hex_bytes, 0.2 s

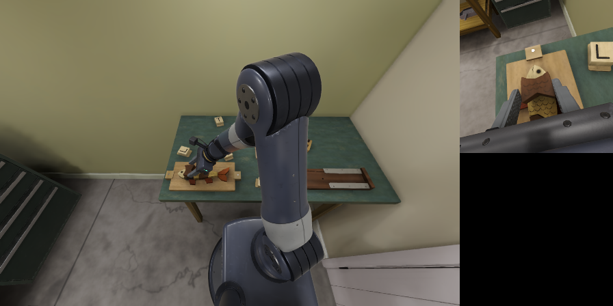R -163 600 350, -68 73 -4, -6 0 100, 51. Base. Camera 673, 0 81 58, 100 0 0

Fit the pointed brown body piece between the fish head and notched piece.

7F780A800800800800A82800800800
